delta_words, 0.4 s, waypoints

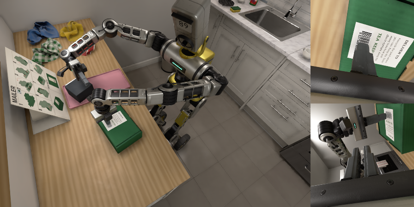R -309 655 576, 63 16 -76, -10 99 12, 8. L -193 766 414, 0 100 -1, 76 0 65, 0. Base. Camera 864, 6 81 58, 100 -7 0

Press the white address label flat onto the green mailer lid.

R up 5 tipaway 0 open 34 L right 9 up 35 near 5 ccw 1 open 35 B500500500
